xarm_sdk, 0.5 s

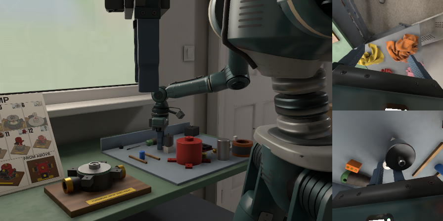R 236 -587 28, 1 0 -100, 29 96 0, 23. L 345 282 365, 0 0 -100, 0 100 0, 110. Base. Camera 369 683 393, -12 -98 -17, -99 12 0
right.set_servo_cartesian([236.0, -587.2, 28.4, -179.9, 0.5, 163.2])
right.set_gripper_position(178)
left.set_servo_cartesian([345.3, 282.2, 364.8, -180.0, 0.0, -180.0])
left.set_gripper_position(850)
base.move(0.0, 0.0, 0.0)

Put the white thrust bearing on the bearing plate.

right.set_servo_cartesian([282.7, -532.1, 68.5, -180.2, 0.2, 166.9])
right.set_gripper_position(143)
left.set_servo_cartesian([345.2, 282.3, 364.8, -180.0, 0.0, -180.0])
base.move(0.0, 0.1, 0.0)
